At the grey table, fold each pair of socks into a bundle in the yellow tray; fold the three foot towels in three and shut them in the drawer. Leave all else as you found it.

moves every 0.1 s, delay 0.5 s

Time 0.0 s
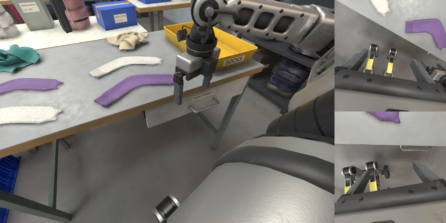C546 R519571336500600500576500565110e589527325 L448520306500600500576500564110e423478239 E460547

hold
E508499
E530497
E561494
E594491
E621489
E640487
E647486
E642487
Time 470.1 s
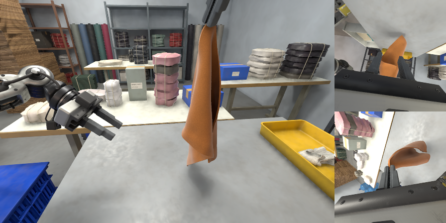C528 R520495334485582554563551441003e585492288 L466559332580560492511499599041e387534274 E494529

R499501499502489492500 L504496504500498497500
R499501499502489492500 L504497503500498497500
R500501499501488493500 L504497503500498497500
R500500499501488493500 L504497503500499497500
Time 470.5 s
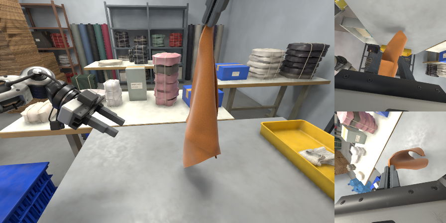C528 R520495334485582556576545453003e585492288 L468558333582557493508500600041e388535274 E494529

R500500499501488493500 L504497503500499497500
R499500499501488492500e501495495 L503497503500498497500
R499500499501488492500e502492492 L503496503500498497500
R500500499501488493500 L504496503500499496500
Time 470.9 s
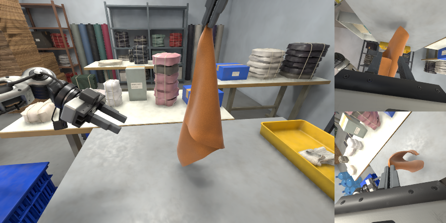C528 R520496333486582555589535470003e585492288 L469556335585552496505500600041e388536275 E494529

R500501499500488493500 L504497503500499496500
R500501499500489493500 L504497503500498497500
R499500499501489493500 L504496503500498497500
R499500499501488493500 L504497503500499497500
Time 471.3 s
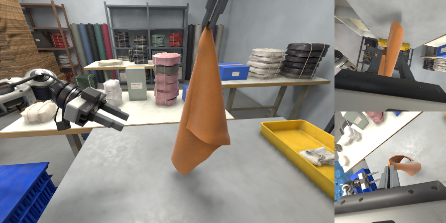C528 R519496333485583554596525488003e585491287 L471554336588548498503499600041e388537275 E494529

R500501499501488493500 L504497503500499497500
R500501499501488493500 L503497503500498497500
R500500499501488492500 L503496503500498497500
R500500499501488493500 L503497503500498497500
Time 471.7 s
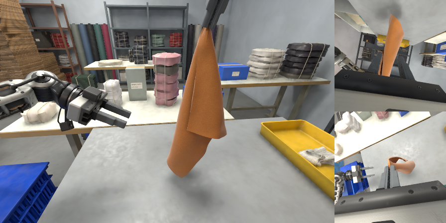C528 R519496332485584551599515505003e585491287 L473553338590544500501499600041e388538275 E494529

R500501499501491494500e500497497 L503497502500499497500
R500501499500494496500 L502498501
R499499499500496498500 L501499501
hold
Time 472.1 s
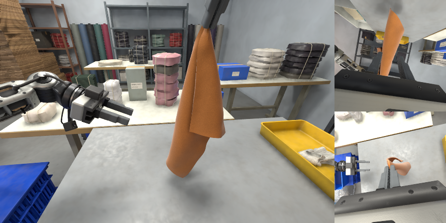C528 R519496332484585550598505521003e584491288 L474552339592540501499500600041e389539276 E494529

hold
R500500500
hold
hold
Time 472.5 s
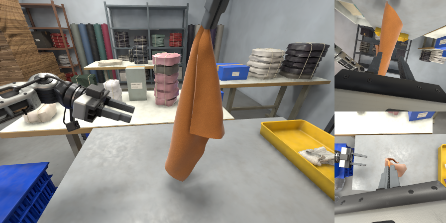C528 R519497332485586549594496535003e584491287 L475550340593537503497500600041e389539276 E494529

hold
hold
hold
hold
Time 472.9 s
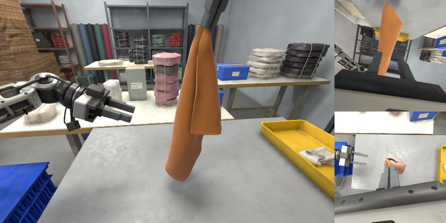C528 R519497332485586549593496536003e584491287 L476550340593537503497500600041e389539276 E494529

hold
hold
hold
hold
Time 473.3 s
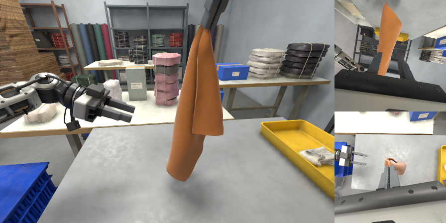C528 R519497332485586549593496536003e584491287 L476550340593537503497500600041e389539276 E494529

hold
hold
hold
hold
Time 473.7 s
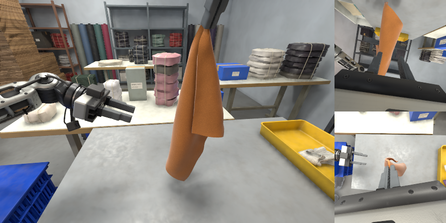C528 R519497332485586549593496536003e584491287 L476550340593537503497500600041e389539276 E494529

hold
hold
hold
hold
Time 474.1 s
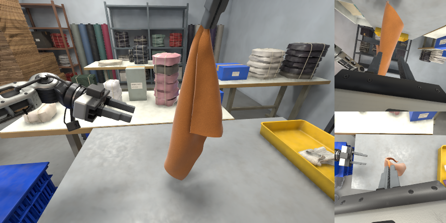C528 R519497332485586549593496536003e584491287 L476550340593537503497500600041e389539276 E494529

hold
hold
hold
hold
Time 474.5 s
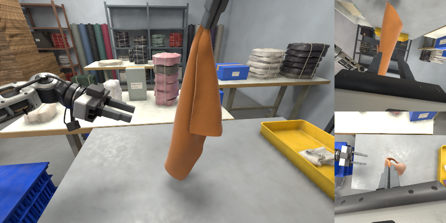C528 R519497332485586549593496536003e584491287 L476550340593537503497500600041e389539276 E494529

hold
hold
hold
hold
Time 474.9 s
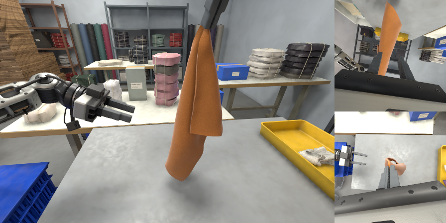C528 R519497332485586549593496536003e584491287 L476550340593537503497500600041e389539276 E494529

hold
hold
hold
hold
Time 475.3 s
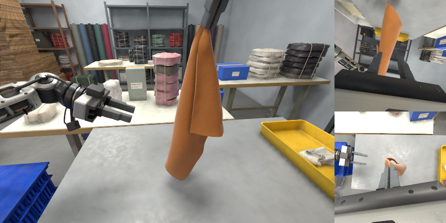C528 R519497332485586549593496536003e584491287 L476550340593537503497500600041e389539276 E494529

hold
hold
hold
hold
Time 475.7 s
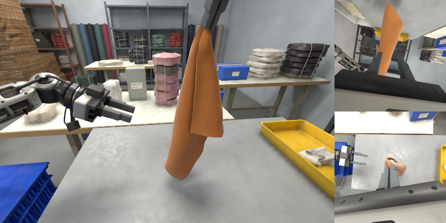C528 R519497332485586549593496536003e584491287 L476550340593537503497500600041e389539276 E494529

hold
hold
hold
hold
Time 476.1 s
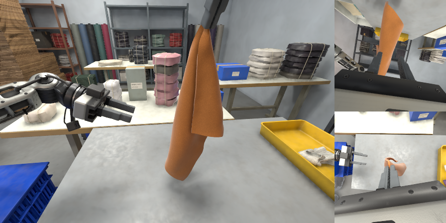C528 R519497332485586549593496536003e584491287 L476550340593537503497500600041e389539276 E494529

hold
hold
hold
hold
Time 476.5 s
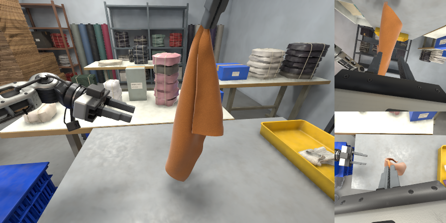C528 R519497332485586549593496536003e584491287 L476550340593537503497500600041e389539276 E494529

hold
hold
hold
hold
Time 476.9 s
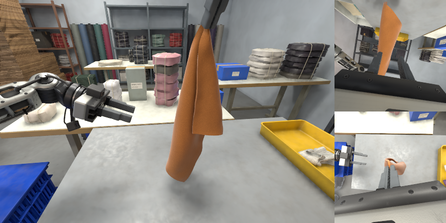C528 R519497332485586549593496536003e584491287 L476550340593537503497500600041e389539276 E494529

hold
hold
hold
hold
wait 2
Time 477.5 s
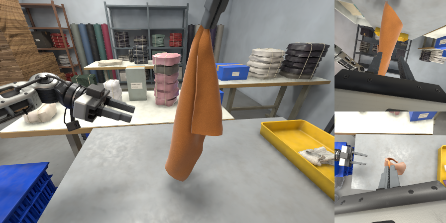C528 R519497332485586549593496536003e584491287 L476550340593537503497500600041e389539276 E494529

hold
R500506501 L500504497
R500513501499500499500 L501508494
R500519501498500499500 L501511493499501499500
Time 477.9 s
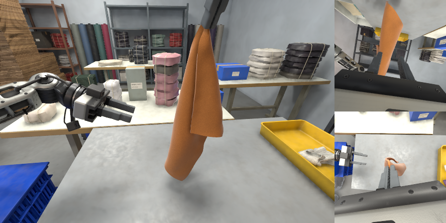C528 R519497332485586549593496536003e584491287 L476550340593537503497500600041e389539276 E494529

R499522501497500500500e506507502 L501513491
R499524502497500500500 L501516489500501500500
R499524501498500500500 L502517488500502500500
R499523498498500500500 L502517487500502500500
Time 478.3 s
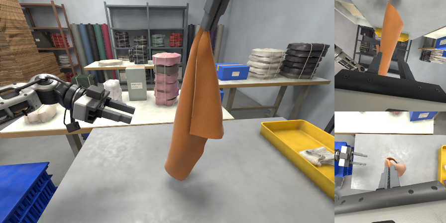C528 R519499332486586548593495536003e584492288 L476552339593537503497500600041e388540275 E494529

R499521494497500499500 L504518485500502500500e495504493
R499519490 L505518484500502500500
R499518488498499500500 L505517485
R499516486497499500500 L506517485500502500500
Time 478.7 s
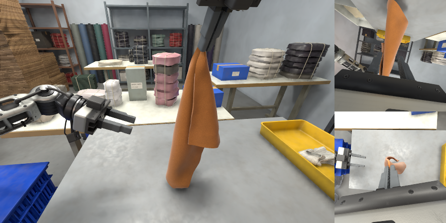C528 R519508333486588545593497536003e586494289 L476558335593536501499500600041e387542273 E494529

R499514485497500500500 L507517484500502500500
R499513482497500500500 L508516483500502500500
R499512480497500500500 L508514483
R499510478498500499500 L508513484500501500500
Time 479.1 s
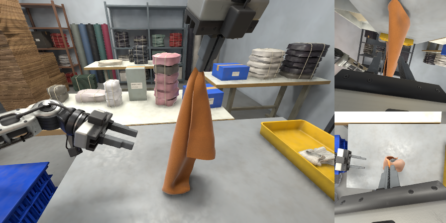C528 R518517330487590542593497536003e589498290 L478565328593536498502500600041e385545271 E494529

R499509478498500499500 L508511485500502500500
R499507482498500500500e503497496 L507509487
R500506488498499500500 L505507491
R500503494 L502504496
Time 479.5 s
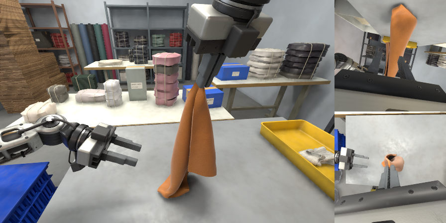C528 R518524321486591538593499536003e592500290 L482573320593536496504500600041e384549268 E494529

R500501498
hold
R500500500500500500500
hold
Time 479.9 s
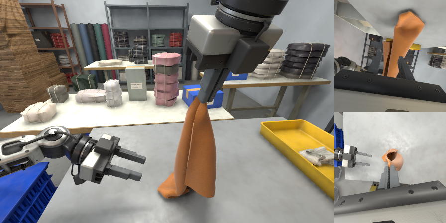C528 R517527314487592536593499536003e593500289 L484577315593536494506500600041e383550267 E494529

hold
hold
hold
hold
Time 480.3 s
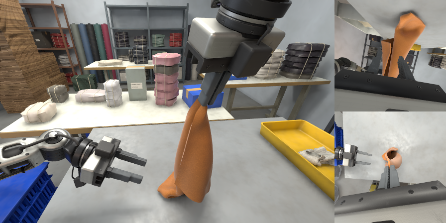C528 R518528313487593535593499537003e593500289 L485578314593536494506500600041e383551266 E494529

hold
hold
hold
hold
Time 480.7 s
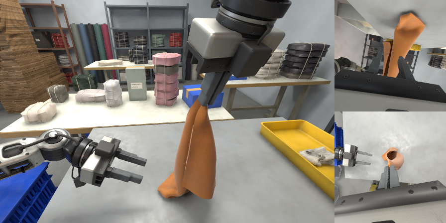C528 R517528313487593535593499536003e593500289 L485578314593536494506500600041e383551266 E494529

hold
hold
hold
hold
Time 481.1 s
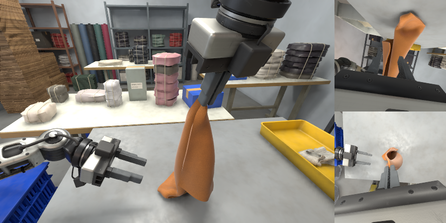C528 R517528313487593535593499536003e593500289 L485578315593536494506500600041e383551266 E494529

hold
hold
hold
hold
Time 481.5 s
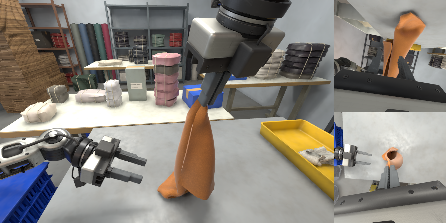C528 R517528313487593535593499536003e593500289 L485578314593536494506500600041e383551266 E494529

hold
hold
hold
hold
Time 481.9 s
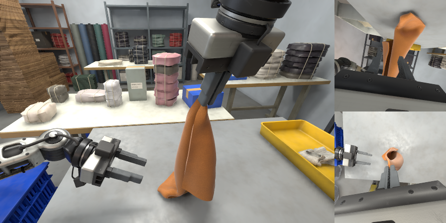C528 R517528313487593535593499536003e593500289 L485578314593536494506500600041e383551266 E494529

hold
hold
hold
hold
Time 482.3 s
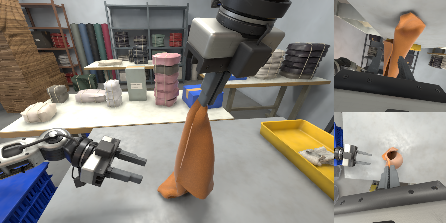C528 R517528313487593535593499536003e593500289 L485578314593536494506500600041e383551266 E494529

hold
hold
hold
hold
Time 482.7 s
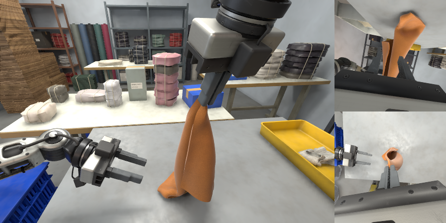C528 R517528313487593535593499536003e593500289 L485578314593536494506500600041e383551266 E494529

hold
hold
hold
hold
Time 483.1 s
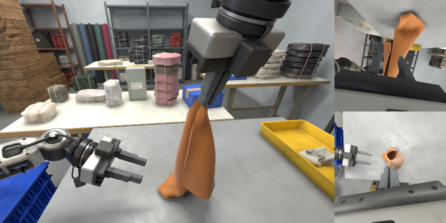C528 R517528313487593535593499536003e593500289 L485578314593536494506500600041e383551266 E494529

hold
hold
hold
hold
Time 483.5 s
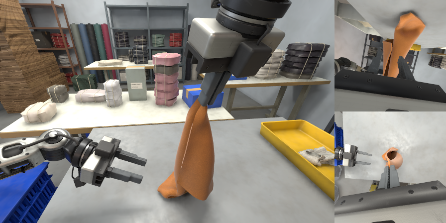C528 R517528313487593535593499536003e593500289 L485578314593536494506500600041e383551266 E494529

hold
hold
hold
hold
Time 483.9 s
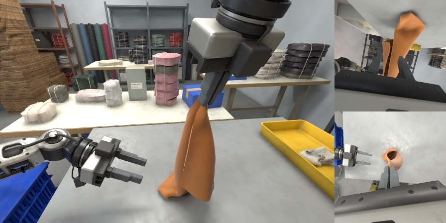C528 R517528313487593535593499536003e593500289 L485578314593536494506500600041e383551266 E494529

hold
L505501498500501500500
L511502497500502499500
L516503496500503499500
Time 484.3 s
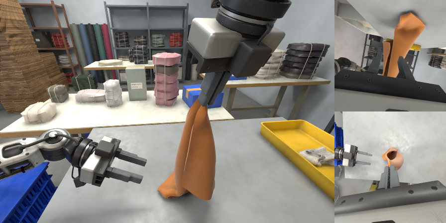C528 R517528313487593535593499536003e593500289 L485578314593536494506500600041e383551266 E494529

L519503496500503499500
L520503496500503499500
L520504496499503499500
L520504495499503499500e511503512
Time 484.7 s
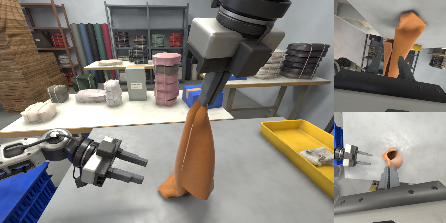C528 R517528313487593535593499536003e593500289 L487578314593535493508500600041e384552268 E494529

L520504495500503498500e512503512
L520504496501503498500
L520505496500502499500
L520505496
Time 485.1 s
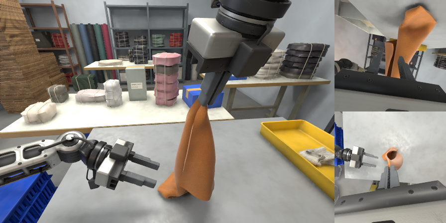C528 R517528313487593535593499536003e593500289 L495579312593534489512500599041e388553271 E494529

L520506496
L519507497
L518507497
L515506497
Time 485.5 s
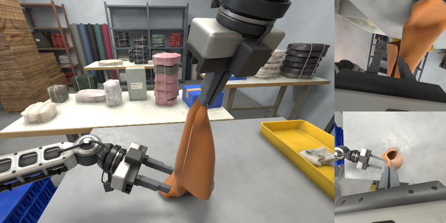C528 R517528313487593535593499536003e593500289 L503582310594532484517500599041e393555277 E494529

L511504498
hold
L502500500
hold
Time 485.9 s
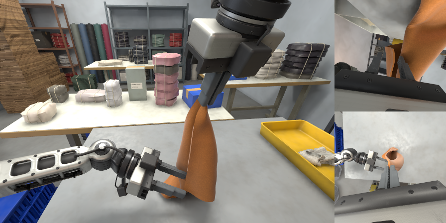C528 R517528313487593535593499536003e593500289 L513585308594532484517500599041e400558282 E494529

L500500500
hold
hold
hold
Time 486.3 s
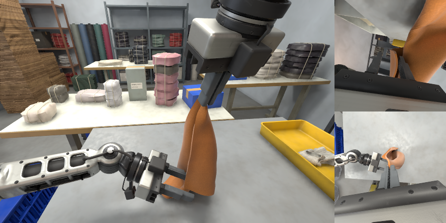C528 R517528313487593535593499536003e593500289 L516586308594532484517500599041e401559283 E494529

hold
hold
hold
hold
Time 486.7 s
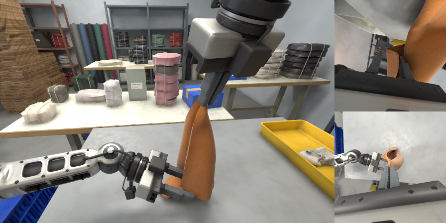C528 R517528313487593535593499536003e593500289 L516586308594532484517500599041e402559283 E494529

hold
hold
hold
L499501502500501500487
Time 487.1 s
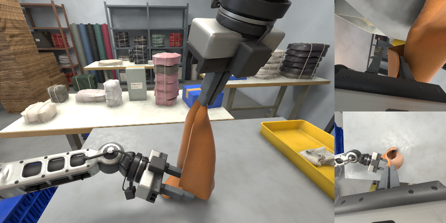C528 R518528313487593535593499536003e593500289 L516586308594532484517500599041e402559283 E494529

L499502504500501500473
L499503505500500500500
L498502505500500500486
L498501503
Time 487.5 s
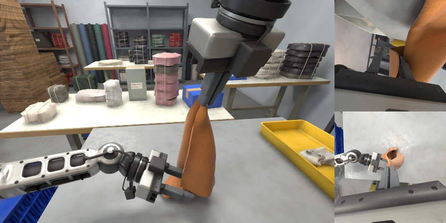C528 R517528313487593535593499536003e593500289 L516586308594532484517500599041e402559283 E494529

L500501502
hold
L500500500
hold
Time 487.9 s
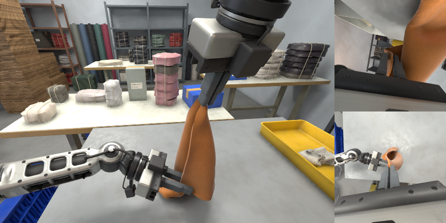C528 R517528313487593535593499536003e593500289 L515587310593532484517500599003e402559283 E494529

hold
hold
hold
hold
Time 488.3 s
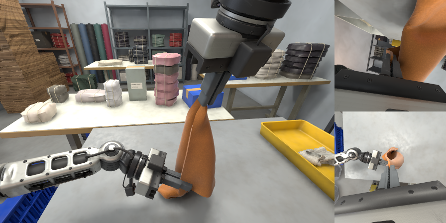C528 R517528313487593535593499536003e593500289 L515587310593532483517500598003e402560283 E494529

hold
R499498505499504502500 L493497505501499502500
R499496511498508504500 L485493510502498504500
R498496516497511506500 L477491514504497506500
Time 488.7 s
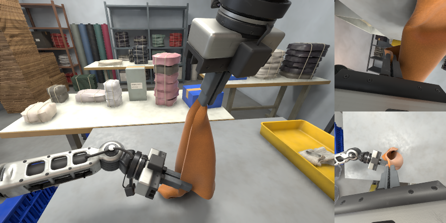C528 R517528313487593535593499536003e593500289 L515587310593532483517500598003e402560283 E494529

R498495520497513507500 L473490516504496507500
R498495521497514507500 L471488518504496508500
R498495521497515507500 L471487518504496508500
R498494521497515508500 L472487519505496508500e488475494
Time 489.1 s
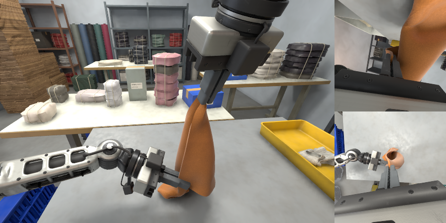C528 R517527315486593535595503531003e593500289 L512585313593535485516499599003e400557283 E494529

R498494521497514508500 L472486519505496508500
R499494521497514507500 L473484519504496508500
R498494520497515507500 L474482518504496507500
R498495520497515508500e495496502 L475481518504496507500
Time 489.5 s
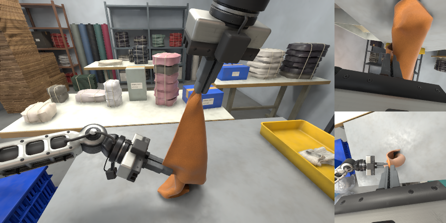C528 R516525324484593533599514510003e591500291 L500580320589546493510495599003e394548280 E494529

R498494521497515508500 L475479519505496508500
R499494521497514507500 L476478519505496508500
R498495521497514507500 L477477520504496508500
R498494521497515508500 L478476520504496508500
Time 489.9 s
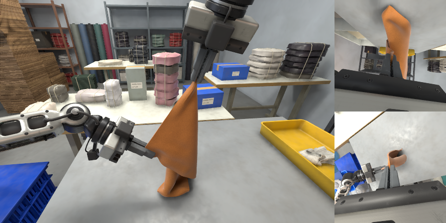C528 R515522333480593532596525487003e588500292 L488573328583556502505489599003e390538277 E494529

R499493521497515508500 L480476519505496508500
R499494520497514507500 L481475519505495507500
R499494521497515507500 L481473520504496507500
R498494521497515507500 L481472520504496508500
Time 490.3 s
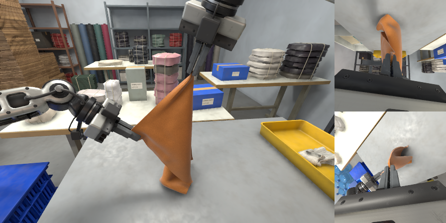C528 R515521341477592532589533468003e586500293 L478565336576564510502483599003e389532276 E494529

R499494521497515507500 L482472520505496508500
R499494521497515507500 L485472520505496508500
R499494521497515507500 L486471521505496508500
R500494521497515507500 L488470521505495508500
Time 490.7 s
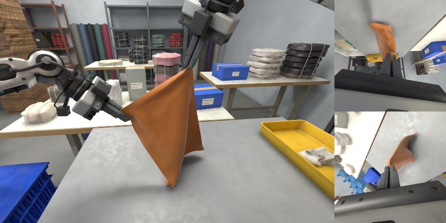C528 R514518350473591532575540448003e582500295 L470554344568571519498477597003e390525276 E494529

R499494521497515507500 L490469521505495507500e519477507
R499494521497515507500 L492469521505496508500
R500494521497515507500 L492469521505496508500
R500494521497515507500 L492468522504496508500
